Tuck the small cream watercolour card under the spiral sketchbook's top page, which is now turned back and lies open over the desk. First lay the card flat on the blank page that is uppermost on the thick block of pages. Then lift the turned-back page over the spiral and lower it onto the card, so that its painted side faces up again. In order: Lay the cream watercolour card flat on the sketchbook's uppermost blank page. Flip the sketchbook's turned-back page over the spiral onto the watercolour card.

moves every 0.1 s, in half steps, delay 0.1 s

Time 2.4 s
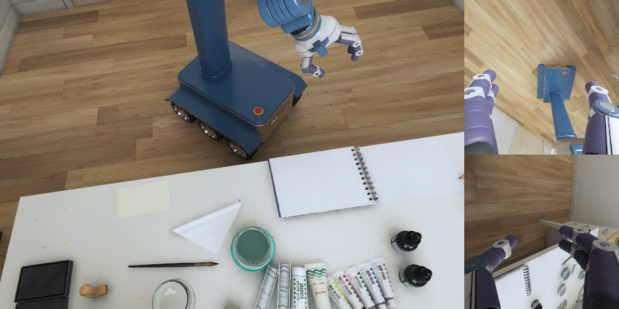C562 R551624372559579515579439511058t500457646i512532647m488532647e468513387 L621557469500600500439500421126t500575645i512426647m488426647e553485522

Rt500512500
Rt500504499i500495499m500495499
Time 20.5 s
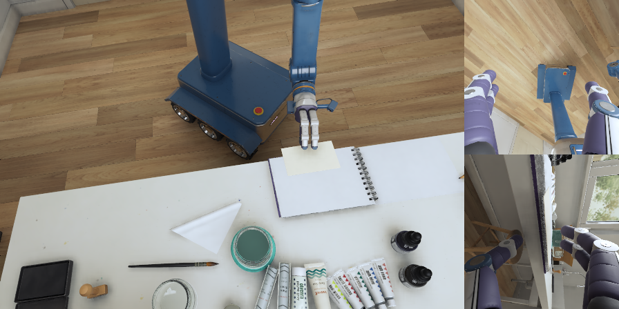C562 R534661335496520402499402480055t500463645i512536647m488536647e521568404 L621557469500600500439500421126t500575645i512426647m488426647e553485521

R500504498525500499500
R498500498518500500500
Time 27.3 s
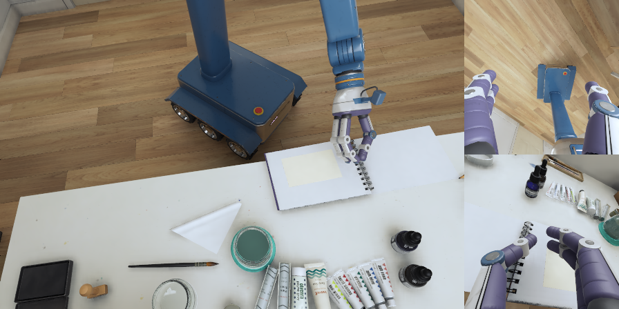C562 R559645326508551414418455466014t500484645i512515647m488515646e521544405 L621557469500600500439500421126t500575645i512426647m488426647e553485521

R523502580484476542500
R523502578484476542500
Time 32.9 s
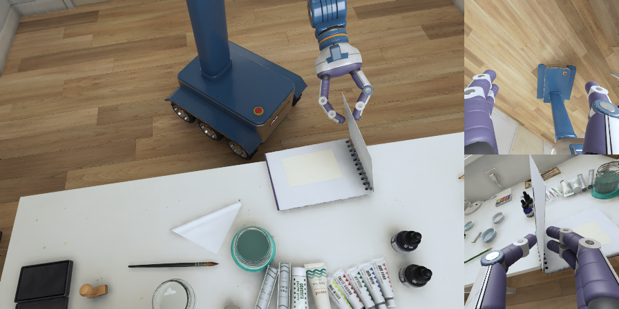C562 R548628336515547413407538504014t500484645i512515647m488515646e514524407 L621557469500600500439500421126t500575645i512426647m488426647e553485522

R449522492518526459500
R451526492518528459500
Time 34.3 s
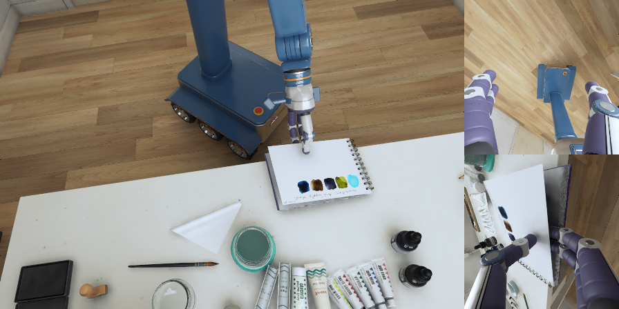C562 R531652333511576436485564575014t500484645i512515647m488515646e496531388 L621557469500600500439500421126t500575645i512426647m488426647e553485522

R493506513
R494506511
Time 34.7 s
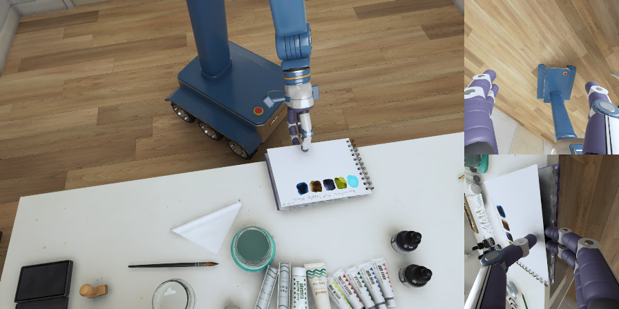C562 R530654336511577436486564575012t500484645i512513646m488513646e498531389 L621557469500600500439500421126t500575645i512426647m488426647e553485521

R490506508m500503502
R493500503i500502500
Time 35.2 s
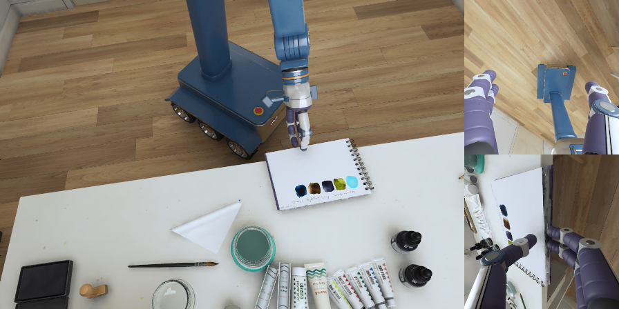C562 R530655337511577437486564575014t500484645i512516646m488516647e498532389 L621557469500600500439500421126t500575645i512426647m488426647e553485521

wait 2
R491500502
hold
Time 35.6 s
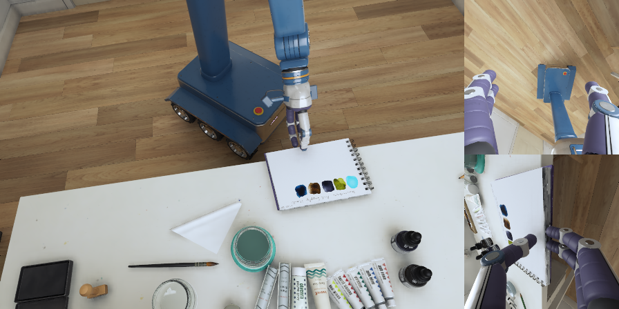C562 R530655337511577437486564575013t500484645i512515647m488515646e498532389 L621557469500600500439500421126t500575645i512426647m488426647e553485522

hold
R494498501
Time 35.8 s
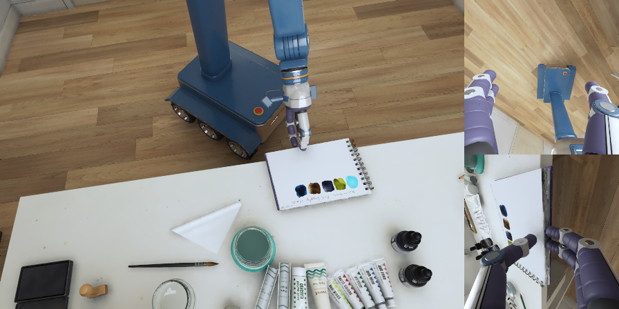C562 R530655337511577437486564575013t500484645i512515647m488515646e498532389 L621557469500600500439500421126t500575645i512426647m488426647e553485522

hold
R491486515497496504500t500488500i500512500m500512500
R488466538494486511500t500482500i500518500m500518500
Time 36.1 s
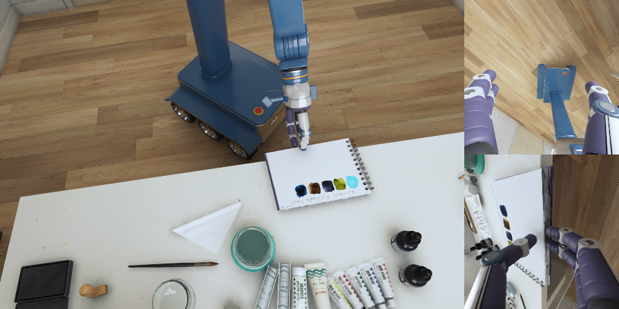C562 R529654338511576436484565575017t500482645i512516647m488516646e498531389 L621557469500600500439500421126t500575645i512426647m488426647e553485522

R487450557491482517500
R484446560490480518500m500510500
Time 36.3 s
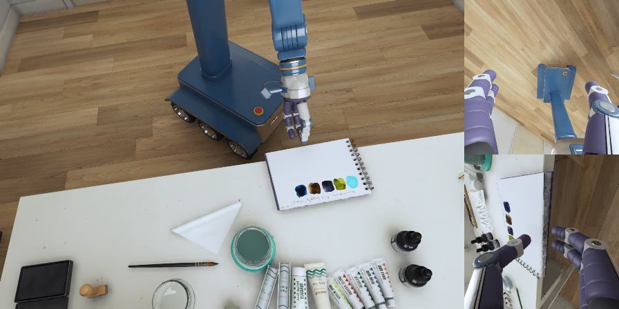C562 R529649344511575435475566571042t500470645i512529647m488529646e499526392 L621557469500600500439500421126t500575645i512426647m488426647e553485521

R485448558491480517500
R487450557491480517500
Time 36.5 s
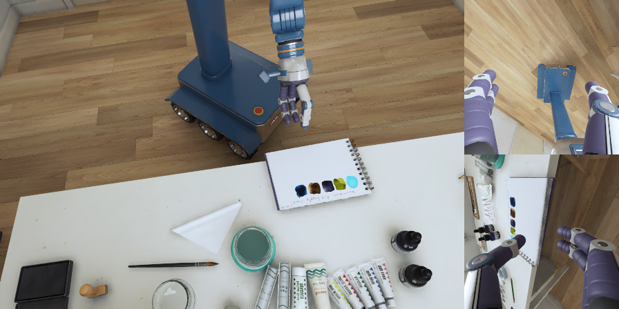C562 R527643350512573433465566566048t500467645i512532647m488532646e500520396 L621557469500600500439500421126t500575645i512426647m488426647e553485521

R488460542493486515500
R491480523497494507500
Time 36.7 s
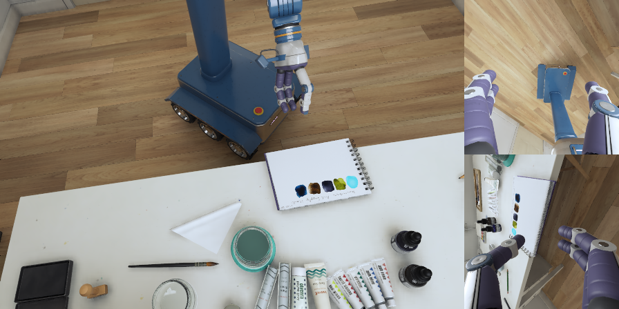C562 R527639354512572432459566563049t500466645i512533647m488532646e501518398 L621557469500600500439500421126t500575645i512426647m488426647e553485521

hold
hold
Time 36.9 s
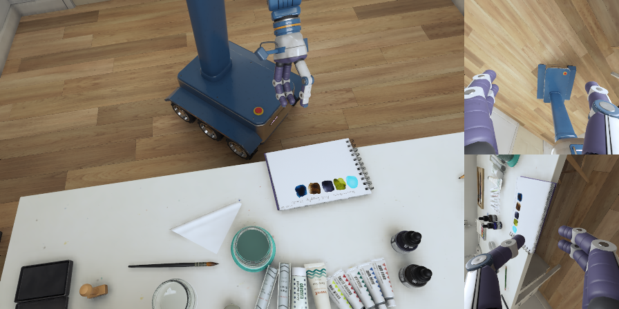C562 R526637356512572431457566561049t500466645i512533647m488532646e502515401 L621557469500600500439500421126t500575645i512426647m488426647e553485521

hold
hold
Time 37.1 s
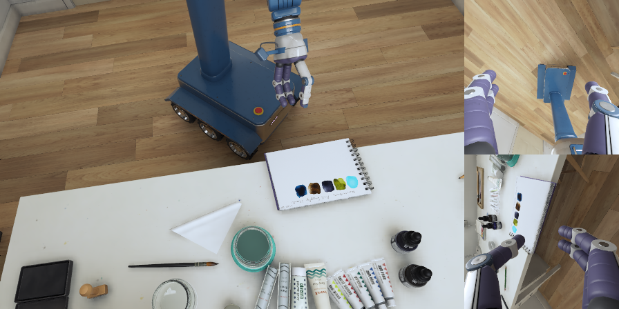C562 R526638356512572431457566562049t500466645i512533647m488532646e502515401 L621557469500600500439500421126t500575645i512426647m488426647e553485521

hold
hold
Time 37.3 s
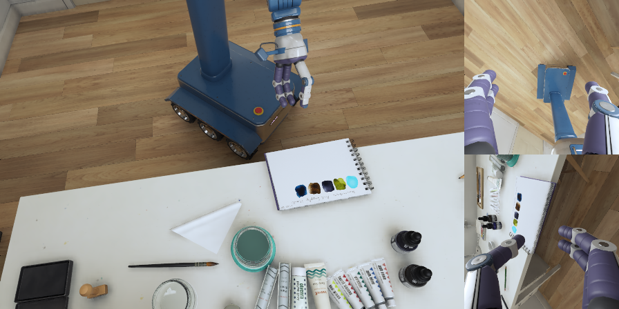C562 R526638356512572431457566562049t500466645i512533647m488532646e502515401 L621557469500600500439500421126t500575645i512426647m488426647e553485521

hold
hold
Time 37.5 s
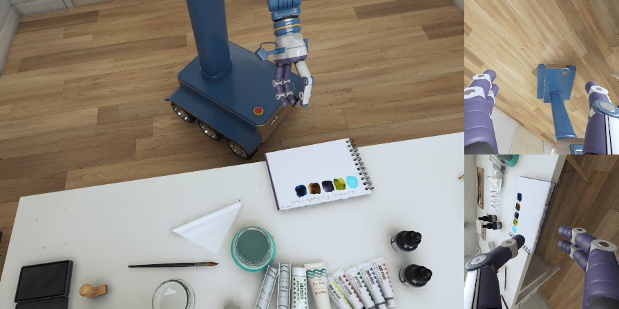C562 R526638356512572431457566562049t500466645i512533647m488532646e502515401 L621557469500600500439500421126t500575645i512426647m488426647e553485522

hold
hold
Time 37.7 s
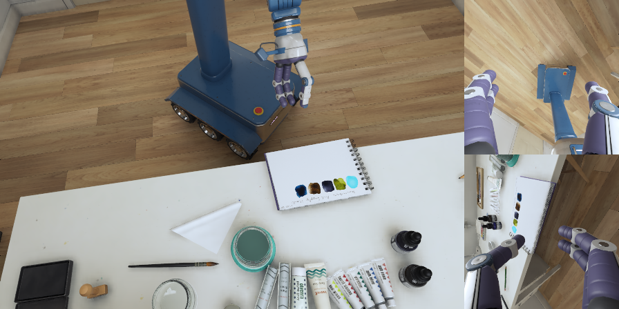C562 R526638356512572431457566562049t500466645i512533647m488532646e502515401 L621557469500600500439500421126t500575645i512426647m488426647e553485522

hold
hold
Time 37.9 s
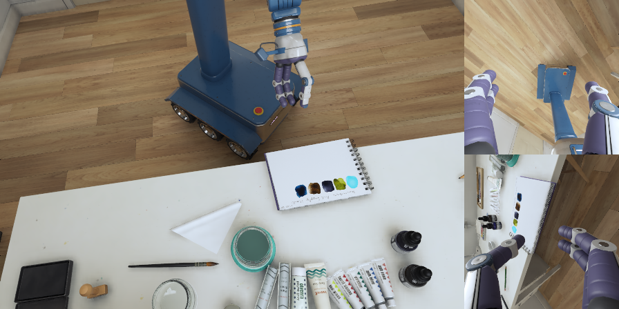C562 R526638356512572431457566562049t500466645i512533647m488532646e502515401 L621557469500600500439500421126t500575645i512426647m488426647e553485522

hold
hold
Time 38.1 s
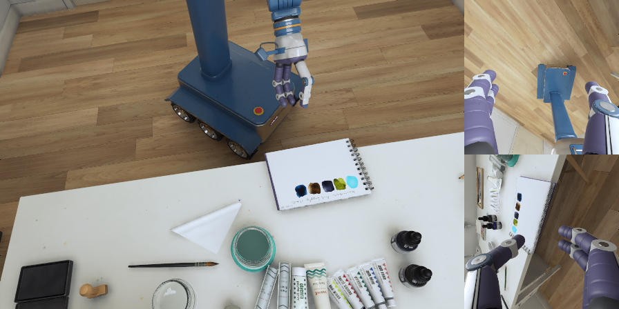C562 R526638356512572431457566562049t500466645i512533647m488532646e502515401 L621557469500600500439500421126t500575645i512426647m488426647e553485522

done
